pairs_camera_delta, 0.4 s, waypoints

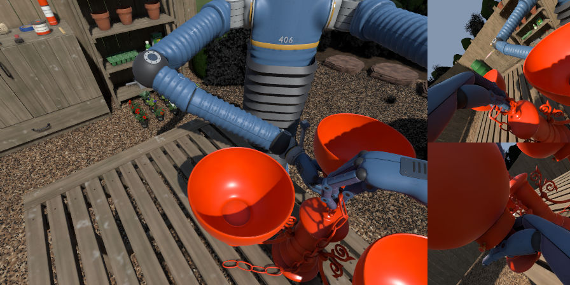R 375 109 575, 91 27 -30, -41 63 -66, 18, tips 13 12 146, 19 51 141, 5 40 137, -11 52 138. L 229 100 379, -21 58 79, 81 55 -20, 0, tips 18 -38 145, 24 -48 144, 7 -40 142, -11 -54 136. Camera 651, -3 -71 -70

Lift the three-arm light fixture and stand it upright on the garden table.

R: position x=+0 y=+1 z=+2 rotation rx=+1.3 ry=+0.8 rz=-0.6 grip=-14 thumb thumb_x=+6 thumb_y=+28 thumb_z=-1 index index_x=+0 index_y=-22 index_z=-9 middle middle_x=+1 middle_y=+0 middle_z=+0 ring ring_x=+0 ring_y=-4 ring_z=-1 | L: position x=+2 y=-1 z=-3 rotation rx=+0.3 ry=+0.2 rz=-0.2 thumb thumb_x=+1 thumb_y=-42 thumb_z=-12 index index_x=-8 index_y=+27 index_z=-16 middle middle_x=-2 middle_y=+9 middle_z=-7 ring ring_x=+0 ring_y=+3 ring_z=-1
